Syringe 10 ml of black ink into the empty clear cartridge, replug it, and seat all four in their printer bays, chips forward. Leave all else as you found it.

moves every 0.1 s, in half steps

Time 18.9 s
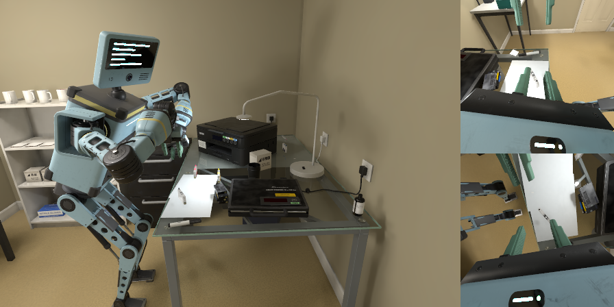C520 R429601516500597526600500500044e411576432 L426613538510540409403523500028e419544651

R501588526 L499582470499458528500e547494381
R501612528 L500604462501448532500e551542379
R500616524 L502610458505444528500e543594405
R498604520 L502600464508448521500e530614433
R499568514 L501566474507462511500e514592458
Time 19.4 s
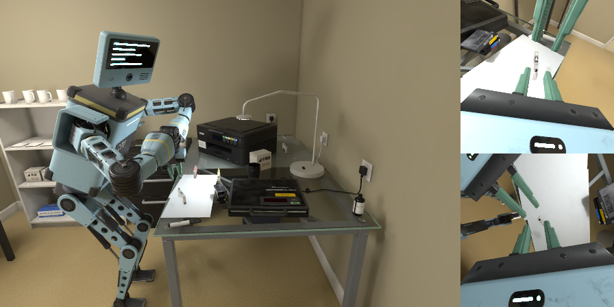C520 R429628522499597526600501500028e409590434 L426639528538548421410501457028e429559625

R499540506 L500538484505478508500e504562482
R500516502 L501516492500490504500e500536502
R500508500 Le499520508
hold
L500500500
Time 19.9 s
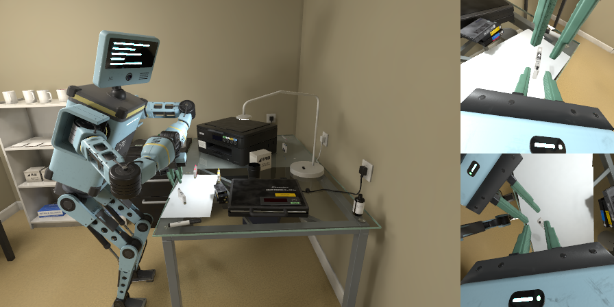C520 R429632523500597526600500500028e408592435 L426642527543550425413500451028e430568624

hold
hold
R500504502500500500496 L502506496
R500510502500500500491 L505514491500500500497
R502520502 L508526483
R502528500 L514536477500502500496
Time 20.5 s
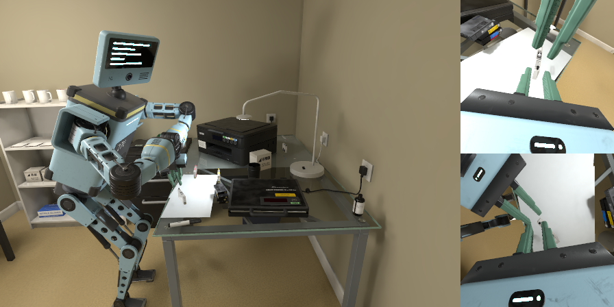C520 R429633523500597526600500500019e408593435 L427644525543550425413500451025e430571622

R502534500 L515540472
R502536500 L516540474502502500500e497540486
R500534502 L512532479
R500528502500500500497 L509524485
R500524500500500500497 L505514489
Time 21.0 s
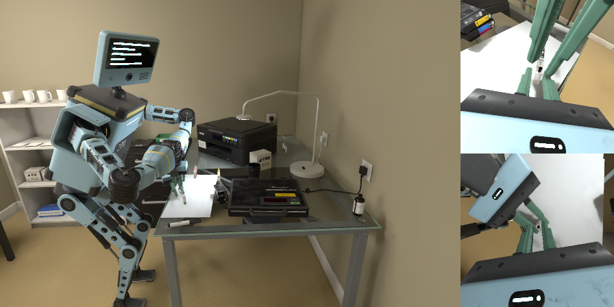C520 R429643523500597526600500500017e406597435 L431654518542550424412500452023e429580618

R500518500 L503510494500500500477
R500512500
R500508500
L500500500
hold
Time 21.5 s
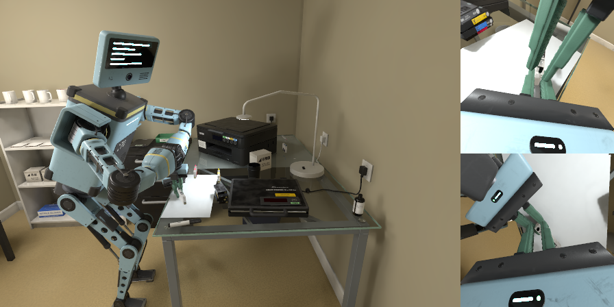C520 R429646523500597526600500500016e405599435 L431655517542550424412500452012e429581617

hold
R500498498500500500497
R500500496
R500500498500500500496
hold
R500504500
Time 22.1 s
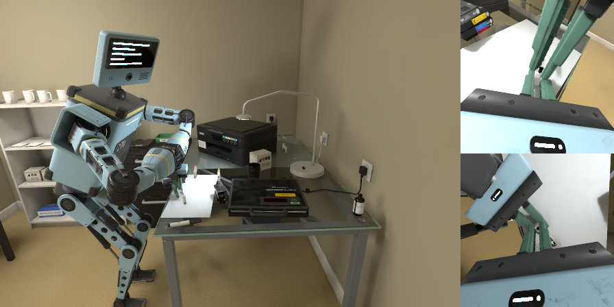C520 R429646523500597526600500500009e405599435 L431655517542550424412500452012e429581617

R500508500
R500508500
R500506500
R500506500
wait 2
R500502500
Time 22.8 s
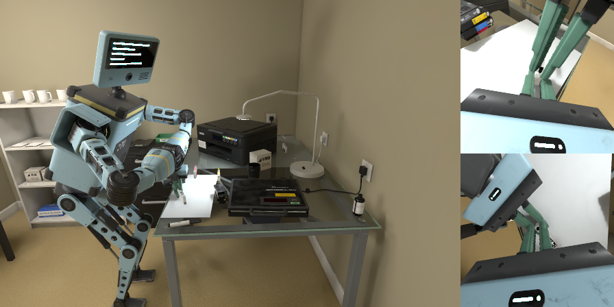C520 R429647523500597526600500500009e405599435 L431655518542550424412500452012e429581617

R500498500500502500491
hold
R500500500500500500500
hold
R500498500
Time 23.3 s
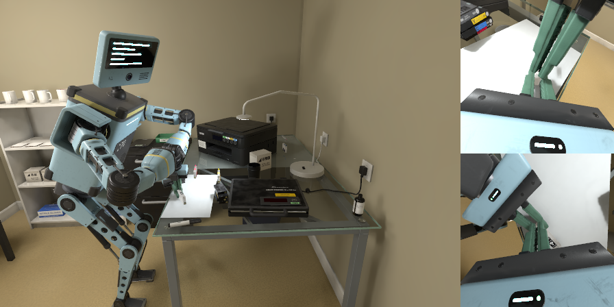C520 R429646523500597526600500500004e405599435 L431655517541550424412500452012e429581617

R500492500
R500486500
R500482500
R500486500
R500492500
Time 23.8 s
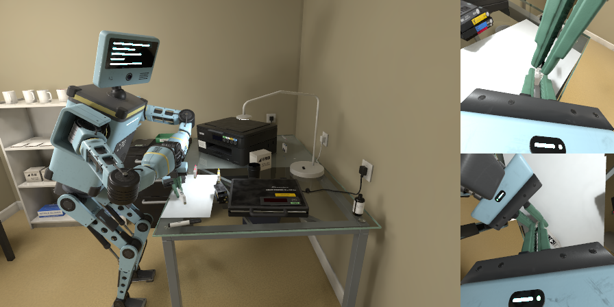C520 R429643523500597526600500500005e405598435 L431655517542550424412500452012e429581617

R500496500
hold
hold
hold
R500500500
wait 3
R510500499
R524500496
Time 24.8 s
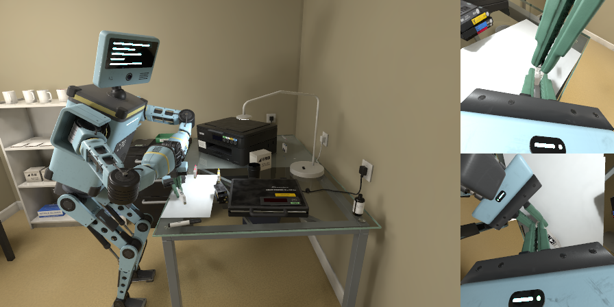C520 R430643523500597526600500500004e406597435 L431655517542550424412500452012e429581617

R542506494
R558514492
R565530490
R561544490
R545552492e505510512
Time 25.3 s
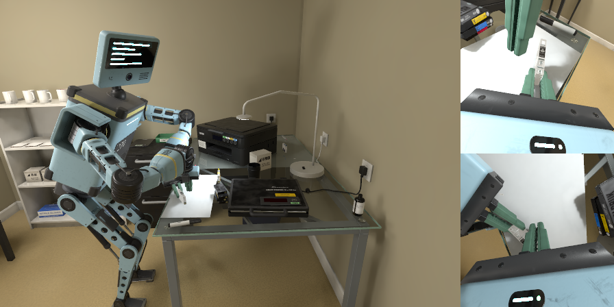C520 R443647521500597526600501500004e408599438 L431655517542550424412500452012e429581617

R531548493
R518536496
R508524499
R502514500
R500508500
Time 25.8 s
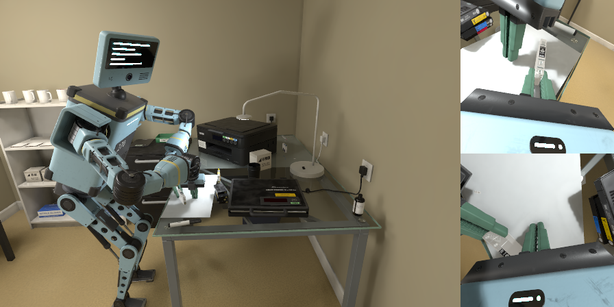C520 R449657520500597526600500500004e408601439 L431655517542550424412500452012e429581617

hold
hold
R500506500500500500513 L500500500500500500512
hold
hold
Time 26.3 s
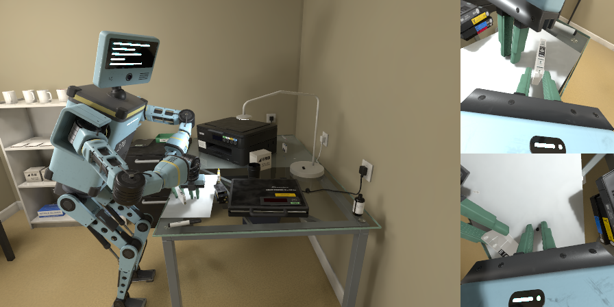C520 R449658520500597526600500500017e408601439 L431655517542550424412500452024e429581617

L502500500
hold
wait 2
R500490500 L498492504
R498478498500500500503 L495482509
R495454492 L491464513
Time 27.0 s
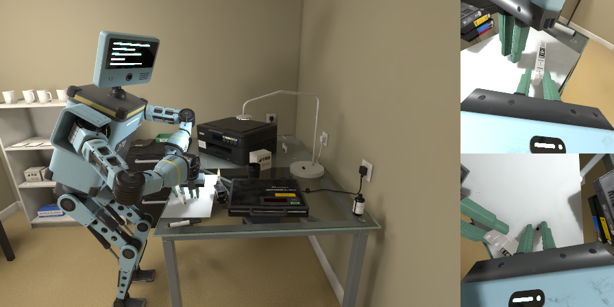C520 R449656519500597526600500500020e408600439 L431653518542550424412500452024e429579618

R490436485500500500505 L488452519498500500500
R483420468 L491442531496500500500
R471412449500500500506 L496438545494502503500
R461414433 L504436564490502505500
R456420424 L514434583485502508503
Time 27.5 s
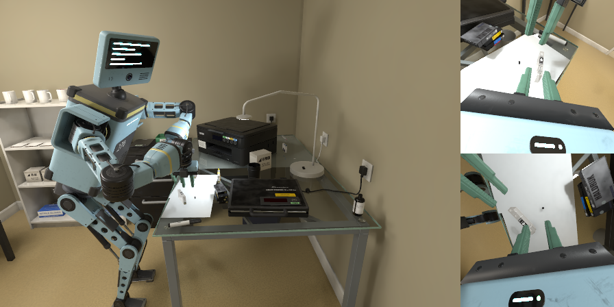C520 R443635509501596526600499500031e402590428 L429638529540548422412496453024e429568632

R452426416 L519432595480502506500e451470641
R449432412 L524430600480502504500e432476645
R449444412 L524430600482500502500
R452452418498500502503 L524426602484498498500
R464468439 L524426602485496493500
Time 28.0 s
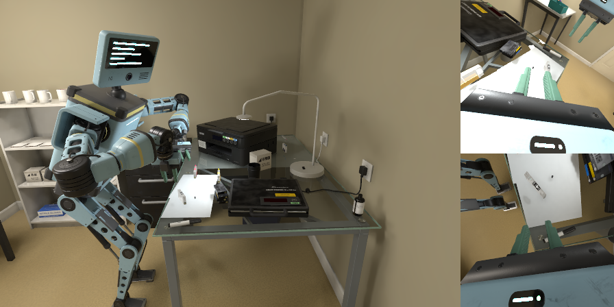C520 R430618486501597526600499499034e381576412 L436619555539535415412486454027e410563670

R478480462 L526428602487496491504
R490492481 L528428602493494489500
R497498492 L528428604496494484500
L528428600502494482500
L528430604508494479503
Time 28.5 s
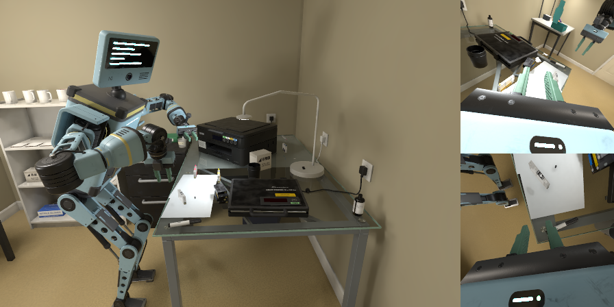C520 R427616481500597526600500500034e375573409 L443599583546525415413494451031e378563692

L526428602512492479500
L526430604516490478500
L528430602520490480500e423508513
L528432604522488482503
L531434608527482485500
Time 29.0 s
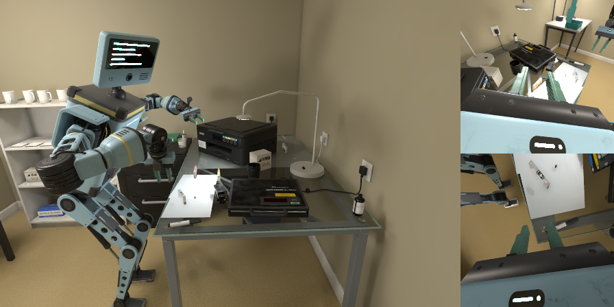C520 R427616481500597526600500500034e375574409 L450580610558528424419519445037e356564698

R500498500 L531432608527480487500
L531434610527478489500
L529434610527476493503
L529434610526474497500
L527434608524470500500
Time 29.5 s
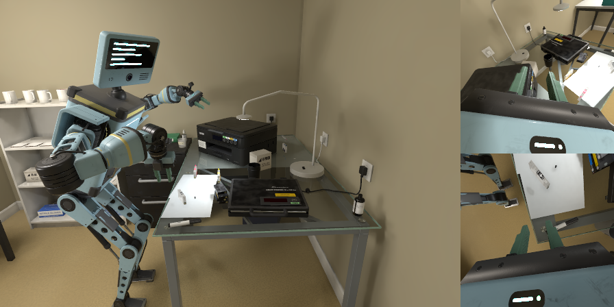C520 R427615481500597526600500500034e375573409 L458563640575539446434540437040e350565698

L527434610522466502500
L529434612518464504500
L527436614515462507500
L527436614511460509500
L527438612503456512500e544466494
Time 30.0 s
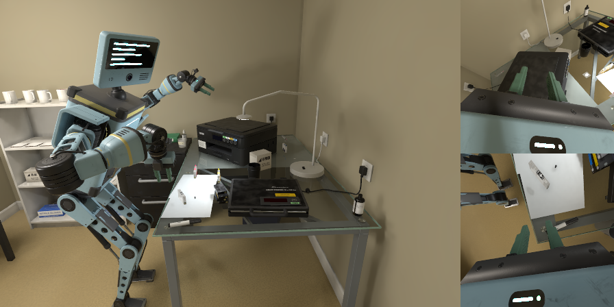C520 R427615481500597526600500500034e375573409 L466545670585549480455549425040e355559698

Re498492498 L525438612499454514500e555468491
L525448610494452517500
L522456602489454515500
L517470577491464511500
L511482547493478507500
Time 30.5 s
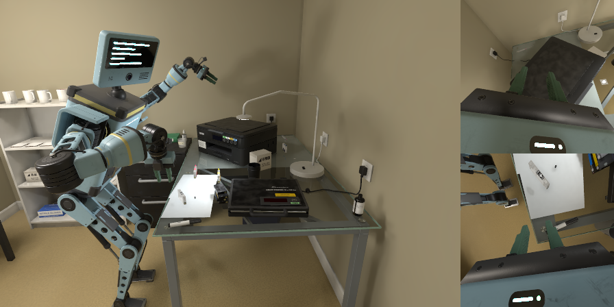C520 R427616481500597526600500500034e375572409 L471532696580559508480540410040e369549694

L506492522496488504500
L505498508
hold
hold
hold
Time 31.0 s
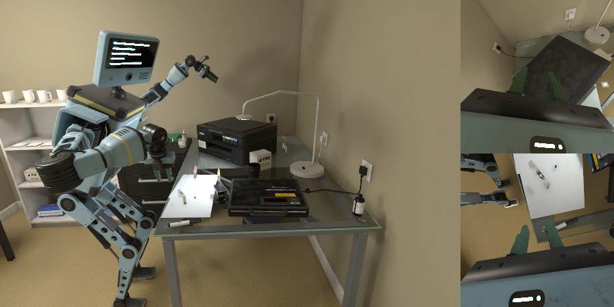C520 R427615481500597526600500500034e375572409 L472530700578561513486537408040e371548693

hold
B501502499
B503505496
B505510494
B508514491
B510517489
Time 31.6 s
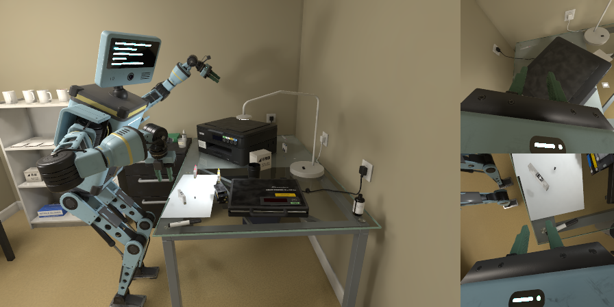C520 R427615483501597526600500498034e375572412 L477530701578561512485537408040e375548696

B512521486
B514524484
B516527482
B517530481
B518532479
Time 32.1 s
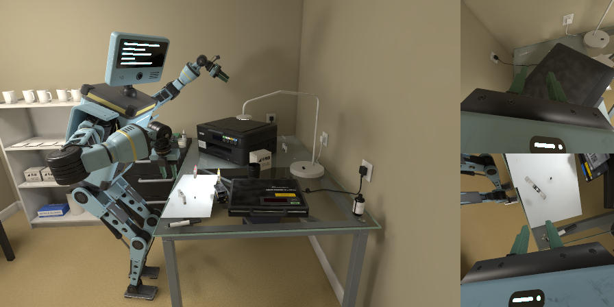C520 R431616491502597526600500492034e374572424 L493530706579561507479537410040e392548706

B519534478
B521535477
B522537476
B522538475
B522539474
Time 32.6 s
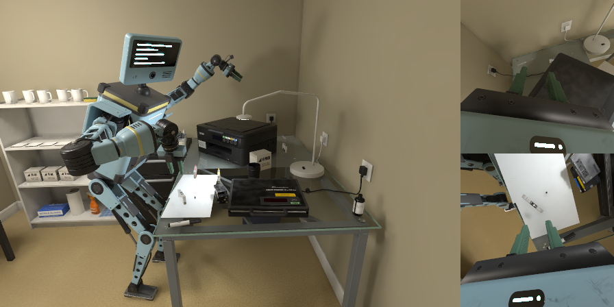C520 R436616502504597525599500483034e373572440 L518530710579561500471537412040e416548720

B523538474
B523538475
B522537476
B521536476
B520535477
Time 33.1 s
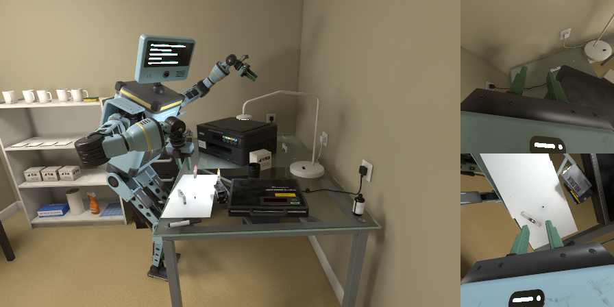C520 R443615513507597525597500474034e375572456 L543531713579561493463537415040e443548731

B519534478
B518531480
B516528482
B514525483
B512521485
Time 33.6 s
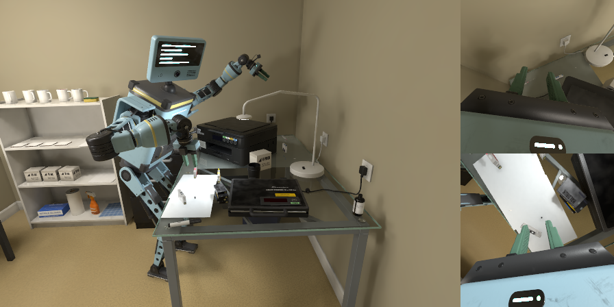C520 R448616520508597524595500467034e377572470 L562531713578561487458537417040e465548739

B511518488
B509515491
B506511493
B504507495
hold
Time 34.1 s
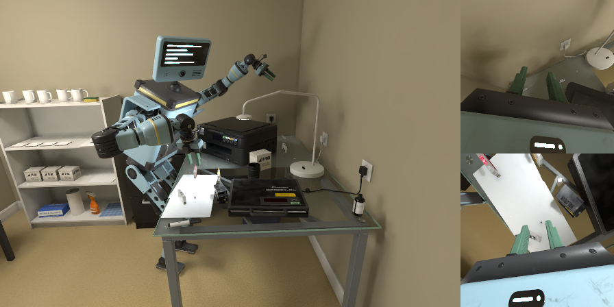C520 R452615524509597524593500464034e378572476 L573531713577561484454537419040e476548742

hold
hold
hold
hold
hold
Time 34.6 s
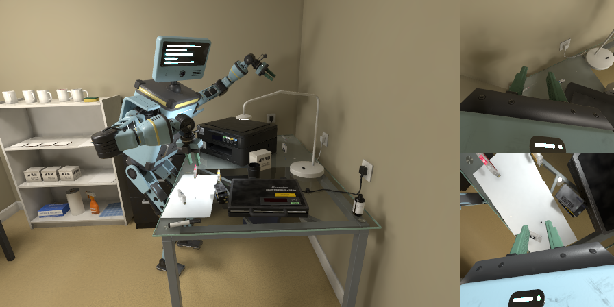C520 R452615524509597524593500464034e378572476 L573530712578561484454537419040e476548742

B504504500
B511511499
B519519499
B525526499
B527529498
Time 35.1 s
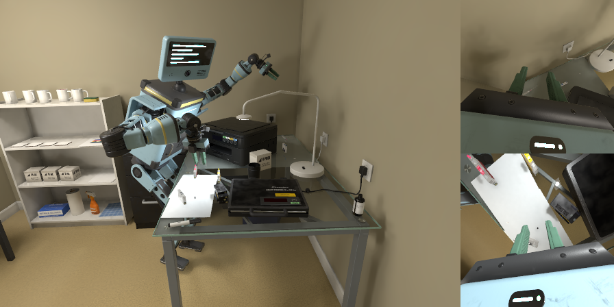C520 R460616528510597524593500463034e387572480 L582530716578561484454537419040e485548746

B526528498
B522523499
B516516499
B507507499
hold
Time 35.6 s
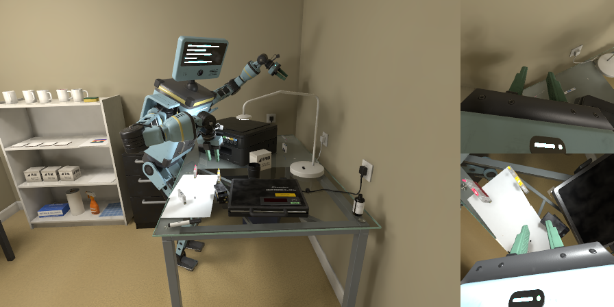C520 R474616535509597524593500463034e399572487 L597531722577561484453537420040e499548752

hold
hold
hold
hold
hold
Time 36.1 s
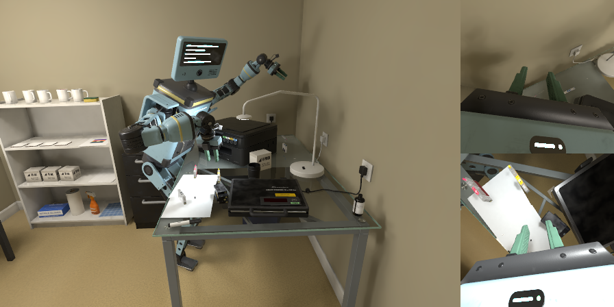C520 R473616535509597524593500463034e399572487 L596531722577561484454537420040e498548752

hold
hold
hold
L503514508494494503500
L504534516487484507500
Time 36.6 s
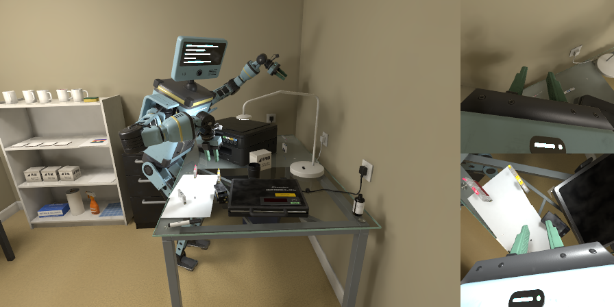C520 R473616535509597524593500463034e399572487 L596531722577561484455536418040e498548752

L507564527477472514500
L510588537470460519497
L510606541464452522500
L510612539462448520500
L508616537464446518500
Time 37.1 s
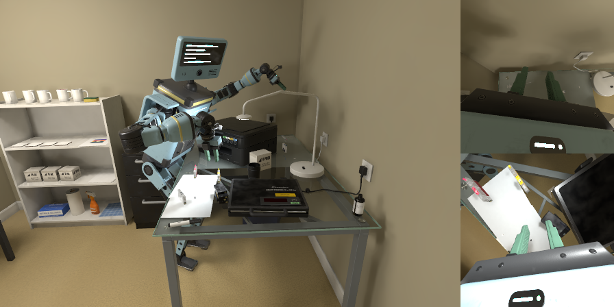C520 R473615535509597524593500463034e399572487 L599555731570571493486504401037e496555756

L508616537466444517500
L508616537466442517500
L508614537465442515500
L506616538467440513500e504514500
L505614536471438513500e508512497
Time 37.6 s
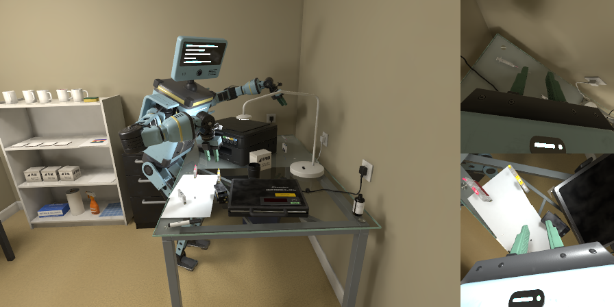C520 R473615535509597524593500463034e399572487 L601587741559581504539475412037e495561757

L507614533473438511500e513510493
L507616533475436510500
L505612534477436508500
L505614534478436506500
L505610532480436504500
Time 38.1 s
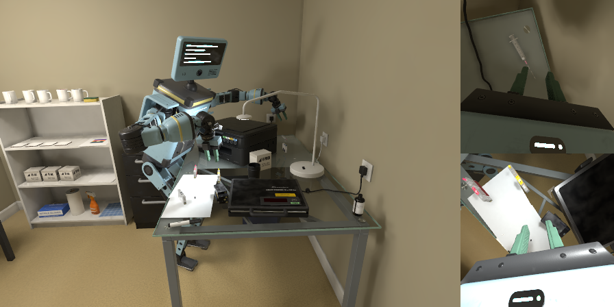C520 R473615535510597524593500463034e399572487 L603618751545588515583465456037e501565752

L505600528482442504500
L502576520488456501500
L501546512494472501500
L501520506498486500500
L500506502
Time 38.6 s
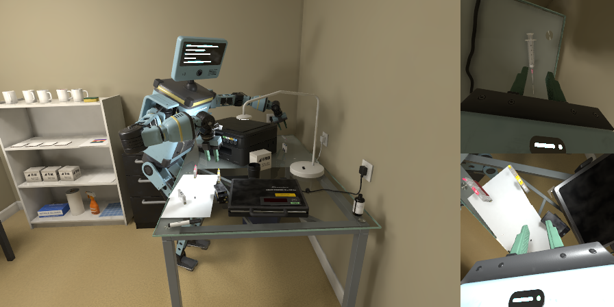C520 R473615535509597524593500463034e399572487 L604635755537591521593464491037e508571746

hold
hold
L500500500
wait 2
L502510500500500500497
L504522500500500500495
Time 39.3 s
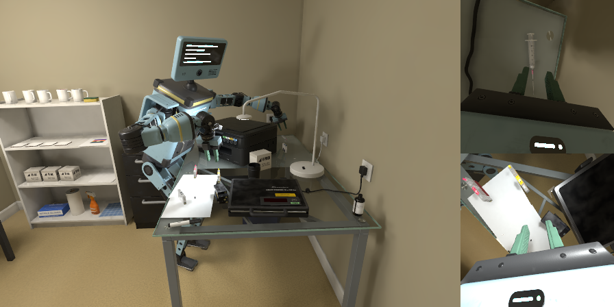C520 R473615535509597524593500463034e399572487 L604637755537590521593464491032e508571746

L506542497500498500500
L508556499502498500500
L512562499502498500500
L512558501502498500500
L512550503
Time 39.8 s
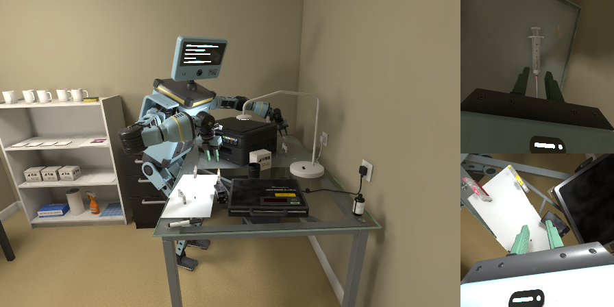C520 R473616535509597524593500463034e399572487 L607651755536590523593464493032e513578739

L511536507502500500497
L509524505
L506514503500500500492
L504508502
L502506502
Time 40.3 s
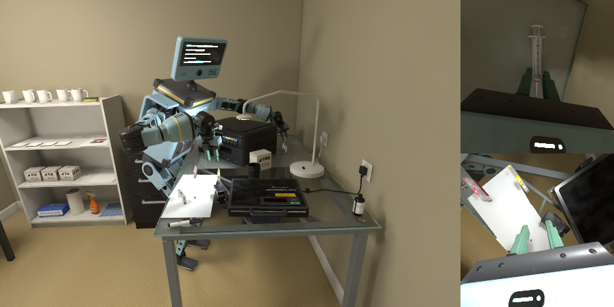C520 R473615535509597524593500463034e399572487 L609656756536590523593464493022e516582733

hold
hold
hold
L500504502500500500492
hold
hold
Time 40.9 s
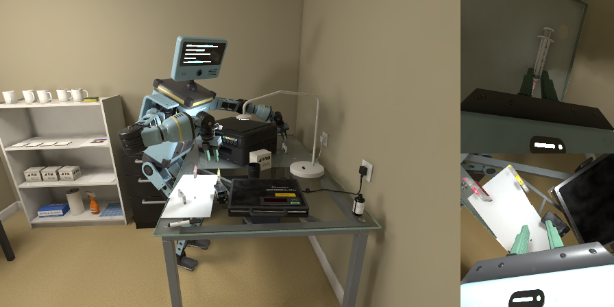C520 R473616535509597524593500463034e399572487 L609656756537590523593464493016e516583733

hold
L500504500500498500495
hold
hold
L498502500
L496500496500500502500
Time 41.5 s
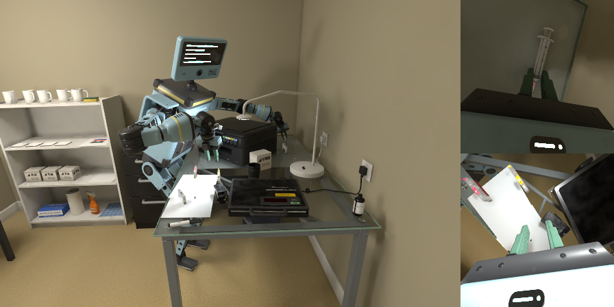C520 R473616535509597524593500463034e399572487 L609656756537590523593464493016e516583733

L487498487500500504500
L474496476501500506500
L463496467501500508500e477474536
L456498460499500510500e479472532
L454500456499500510500
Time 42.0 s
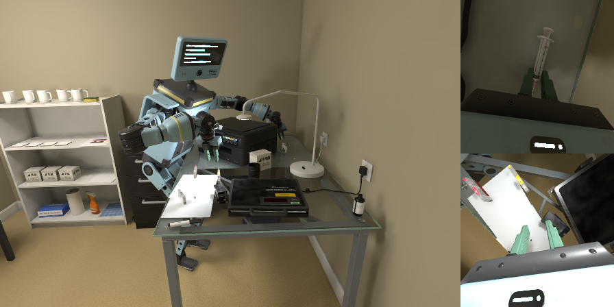C520 R473615535510597524593500463034e399572487 L600656748531592524595470493016e512577740

L452500458499500512500
L452500458501500512500
L454500458501500510500
L460502464499500510500
L467502471499500508500
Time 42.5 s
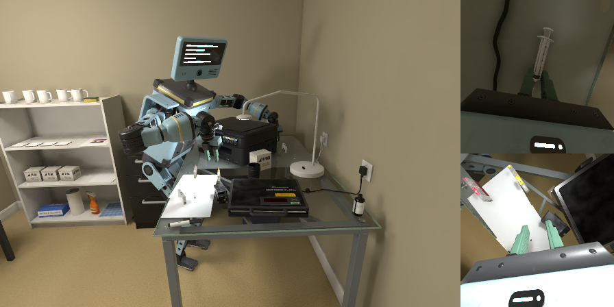C520 R473615535509597524593500463034e399572487 L588656738522595524598479493016e507574746

L480502482
L491504491500500502515
L496504496
hold
hold
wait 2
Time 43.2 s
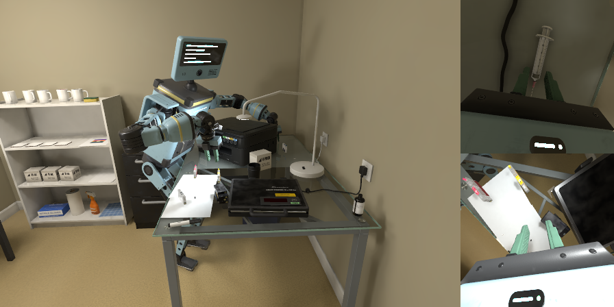C520 R473615535509597524593500463034e399572487 L586656736520595525598481493031e507574747

L501498506496500502503
L501498512493502507500
L500496524489502511500
L501498530484502518500
L501500536480502520500
